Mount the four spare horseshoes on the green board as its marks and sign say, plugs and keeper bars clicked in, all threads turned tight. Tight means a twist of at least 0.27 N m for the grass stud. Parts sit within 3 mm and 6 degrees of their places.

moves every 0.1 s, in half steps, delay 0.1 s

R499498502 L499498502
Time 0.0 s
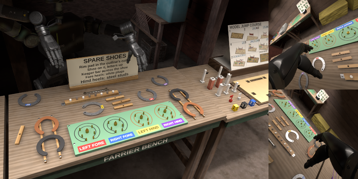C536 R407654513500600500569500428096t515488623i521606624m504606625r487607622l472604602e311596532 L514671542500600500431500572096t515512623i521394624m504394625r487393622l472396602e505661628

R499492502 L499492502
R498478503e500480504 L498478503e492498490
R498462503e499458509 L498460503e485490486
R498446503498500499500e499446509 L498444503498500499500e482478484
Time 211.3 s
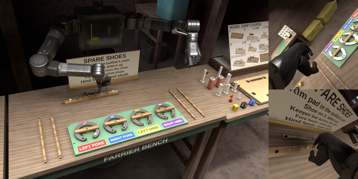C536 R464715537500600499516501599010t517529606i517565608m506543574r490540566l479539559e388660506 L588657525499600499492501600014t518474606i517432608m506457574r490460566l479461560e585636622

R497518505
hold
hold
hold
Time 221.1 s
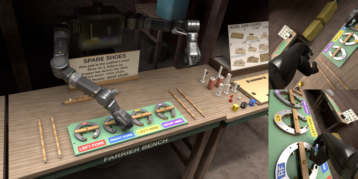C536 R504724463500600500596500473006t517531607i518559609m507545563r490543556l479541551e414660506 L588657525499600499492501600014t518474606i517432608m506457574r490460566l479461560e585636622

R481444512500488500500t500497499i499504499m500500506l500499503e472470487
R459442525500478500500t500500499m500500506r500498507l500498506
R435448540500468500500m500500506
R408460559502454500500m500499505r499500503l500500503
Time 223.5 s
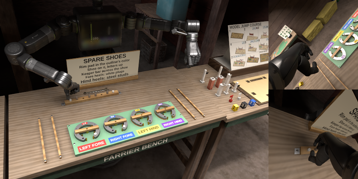C536 R419720518500600499510501600010t517529606i517565608m507543574r490540566l479540559e352652520 L587657525500600499492501600014t518474606i517432608m506457574r490460566l479461560e585636622

R500506502502502500500
R500514502
R498522501
R498524501
R498524501
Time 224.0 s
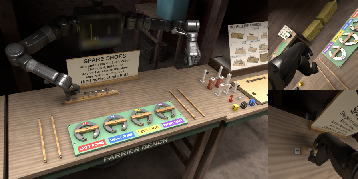C536 R419723518500600500511500599010t517529606i517565608m507543574r490540566l479540559e352653520 L587657525500600499492501600014t518474606i517432608m506457574r490460566l479461560e585636622

R498524501
R500520502
R500514502
hold
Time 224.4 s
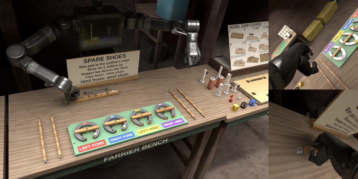C536 R419728519500600500511500599010t517529606i517565608m507543574r490540566l479540559e353655520 L587657525500600499492501600014t518474606i517432608m506457574r490460566l479461560e585636622

hold
hold
Rt500505500i500495500
hold
Ri500495500
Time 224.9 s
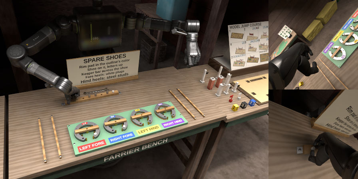C536 R419728519500600500511500599009t517530606i518564608m507543574r490540566l479540559e353656520 L587657525500600499492501600014t518474606i517432608m506457574r490460566l479461560e585636622

Ri500495500
Rt500498500i500497500
Rt501500499i501498498
Rt501504498i501496497m500500497r500500498l500500498
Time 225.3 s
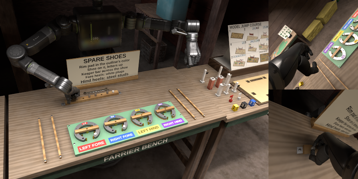C536 R419728519500600500511500599004t517533606i518559609m507543574r490540566l479540559e353656520 L587657525500600499492501600014t518474606i517432608m506457574r490460566l479461560e585636622

Rt501507496i501494496r500500497
Ri501495497m500500497r500500497l501500497
Rt500507497i501493497m500500497r500500497
R500492500m500500497r500500497l501501498
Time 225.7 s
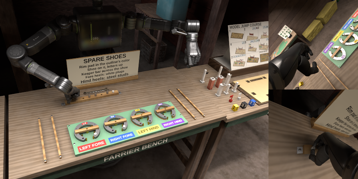C536 R419728519500600500511500599002t518534605i518558607m507544571r490540563l479540557e353656520 L587657525500600499492501600014t518474606i517432608m506457574r490460566l479461560e585636622

R500482500i501492497m500500497r500500497l500500498
R500466500500502500500m500500497r500500497l500500498
R500450500500506500500
R502442490500518500500m500500497r500501498l500501498
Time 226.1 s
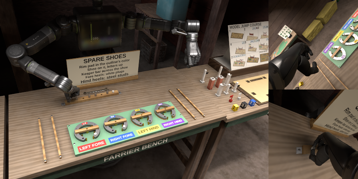C536 R419725518500600500511500599002t517534606i518558608m507544567r490540560l479540554e353655520 L587657525500600499492501600014t518474606i517432608m506457574r490460566l479461560e585636622

R508442475500534500500
R516450457500552500500
R524462442500566500500m500501498r499501499l500501499
R528474435500574500500e491486504
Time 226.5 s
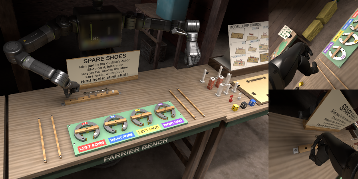C536 R421714514500600500532500595002t517534606i518558608m507544564r490541558l479541552e350650521 L587657525500600499492501600014t518474606i517432608m506457574r490460566l479461560e585636622

R528482433500578500500e488484506
R526490434500578500500r500501499l500500499
R525494438498580500500
R524496442498578500500
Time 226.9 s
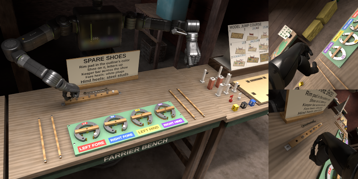C536 R426711500499600501575500566002t517534606i518558608m507545563r490541557l478542551e348648522 L587657525500600499492501600014t518474606i517432608m506457574r490460566l479461560e585636622

R521498445498578500500
R521498445498578500500
R520498447498578500500
R522498452498578500500
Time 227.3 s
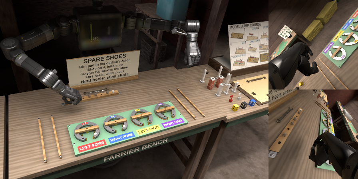C536 R431710488499600501599501516002t517534606i518558608m507545563r490542556l478542551e346647524 L587657525500600499492501600014t518474606i517432608m506457574r490460566l479461560e585636622

R522500452498580500500e503490495
R522500452498580500500
R522498452498578500500
R522498452498578500500
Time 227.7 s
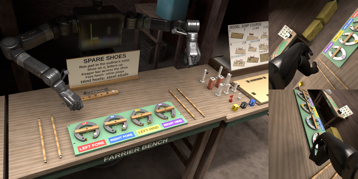C536 R435710478500600501593501463002t517534606i518558608m507545563r490542556l478542551e347646523 L587657525500600499492501600014t518474606i517432608m506457574r490460566l479461560e585636622

R522498450498578501500
R522500448500580502500
R523500444500580500500
R524500442498580500500
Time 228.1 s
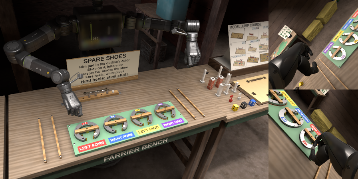C536 R440710467500600501560501420002t517534606i518558608m507545563r490542556l478542551e353650518 L587657525500600499492501600014t518474606i517432608m506457574r490460566l479461560e585636622

R525502438498580501500
R527506436500580502500e598526459
R528510433500578502500e608518459
R528516435500574502500
